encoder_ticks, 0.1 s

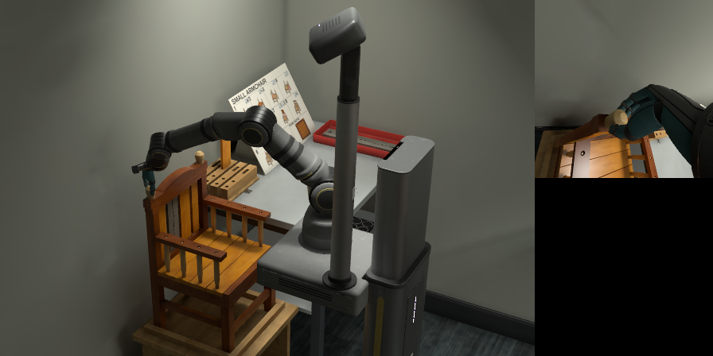R joints -31 39 -23 82 -23 41 68, 608 67 524, 0 0 -100, 79 -61 -1, 23, tips 13 21 105, 18 57 106, 3 56 105. Torso joints 570. Base. Camera -818 1865 1782, 44 -76 -47, -87 -50 0
1699,2488,1790,2976,1790,2515,2818,23,13,21,105,18,57,106,3,56,105,570,0,0,2048

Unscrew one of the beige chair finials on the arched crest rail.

1927,2407,2013,3070,1856,2323,2369,8,14,35,102,17,48,104,4,53,104,569,0,0,2048
